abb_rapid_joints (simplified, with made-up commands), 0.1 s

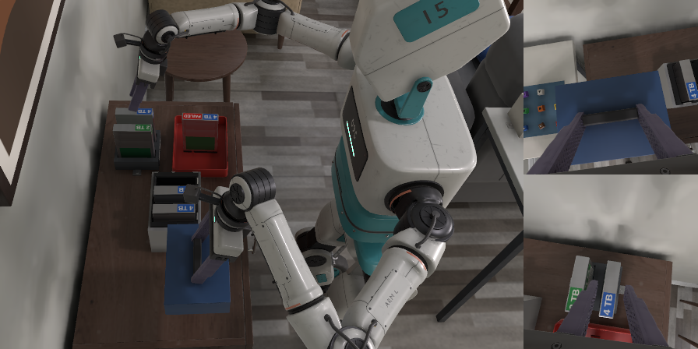R joints 86 38 -75 70 -107 83 29, 660 -280 199, 35 1 -94, 3 -100 0, 42. L joints 93 53 -69 115 -97 101 60, 478 237 283, 35 1 -94, 1 -100 -1, 79. Torso joints 374. Base. Camera 464 703 1206, -11 -59 -80, -99 6 9
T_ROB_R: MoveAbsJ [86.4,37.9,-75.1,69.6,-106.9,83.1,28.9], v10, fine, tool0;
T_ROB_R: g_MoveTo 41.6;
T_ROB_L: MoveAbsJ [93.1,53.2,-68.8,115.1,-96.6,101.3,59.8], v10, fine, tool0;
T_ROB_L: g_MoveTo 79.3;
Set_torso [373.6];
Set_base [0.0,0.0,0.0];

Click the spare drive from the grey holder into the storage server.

T_ROB_R: MoveAbsJ [86.5,37.1,-75.2,68.1,-107.4,82.4,27.8], v80, fine, tool0;
T_ROB_L: MoveAbsJ [93.2,53.2,-68.7,115.1,-96.5,101.3,59.9], v10, fine, tool0;
T_ROB_L: g_MoveTo 69.3;
Set_base [0.1,0.0,0.0];
